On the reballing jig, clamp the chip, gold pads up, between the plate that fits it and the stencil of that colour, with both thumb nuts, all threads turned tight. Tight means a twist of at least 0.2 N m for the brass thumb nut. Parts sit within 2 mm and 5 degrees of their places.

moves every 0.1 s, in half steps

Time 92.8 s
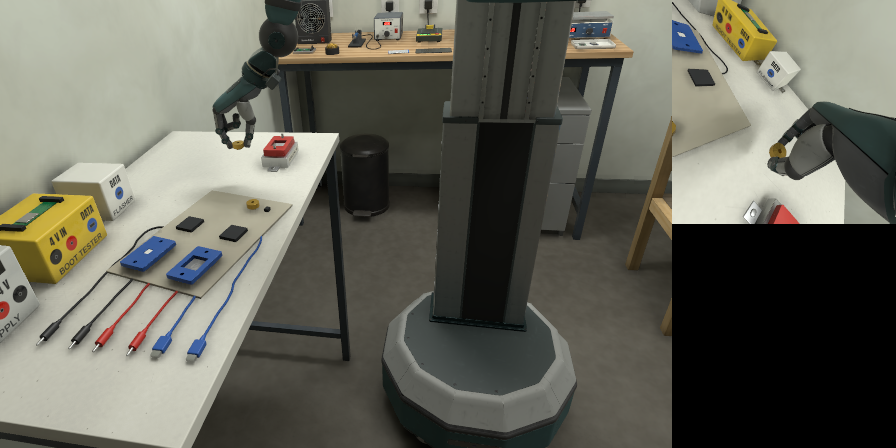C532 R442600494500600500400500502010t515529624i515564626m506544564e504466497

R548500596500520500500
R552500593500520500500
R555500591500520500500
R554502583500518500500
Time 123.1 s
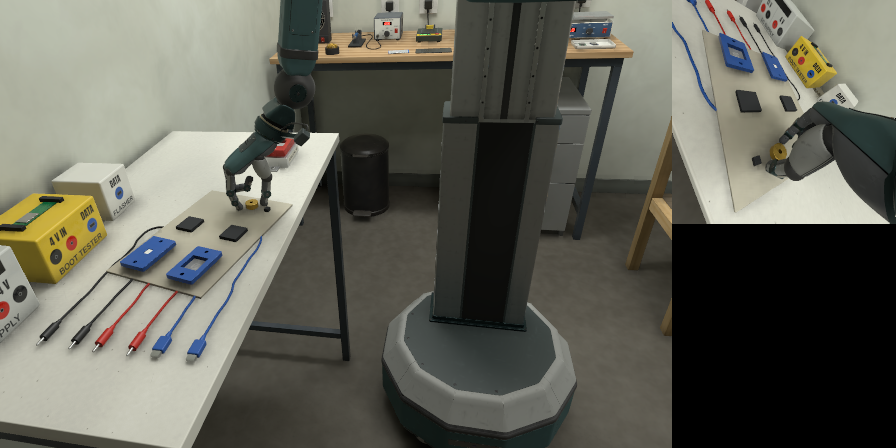C532 R451618456500600500403500474017t515525625i515571626m506543574e503481474

Rt500507499i500491499
Rt500506500i501490499
Ri501492499
Rt500501499i501495499
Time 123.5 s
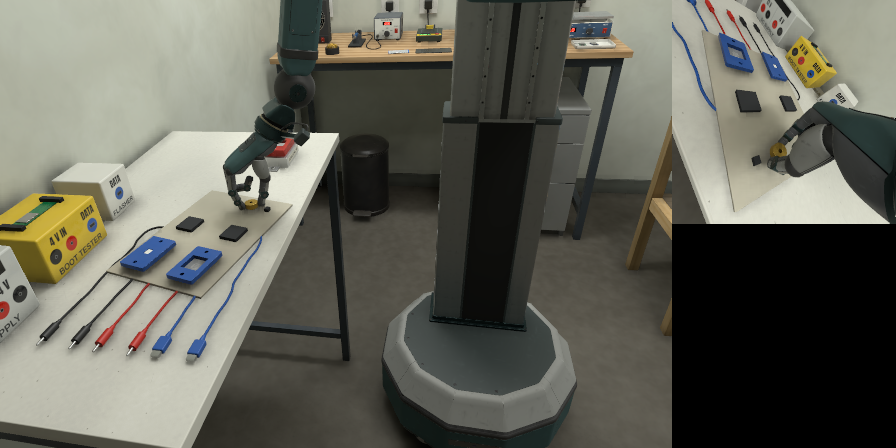C532 R451618456500600500403500474010t515529625i515566626m506543574e503481474

Rt501505498i501492498m500500499
Rt501509497i502488497m500500497
Rt501511497
R502496500t501511497i502487496m500500497
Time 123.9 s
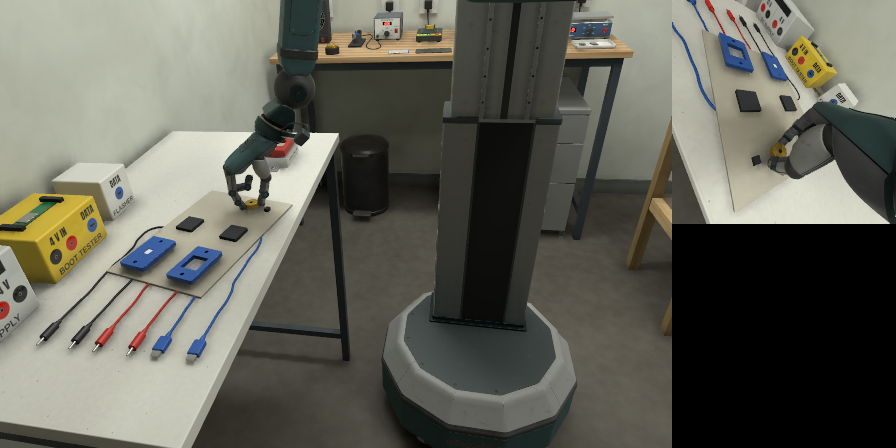C532 R451618456500600500403500475009t515529624i515565626m507543571e503481474

R502478500m500500497
R500456500m500500497
R499438504i501489497m500500497
R498434512500502500500
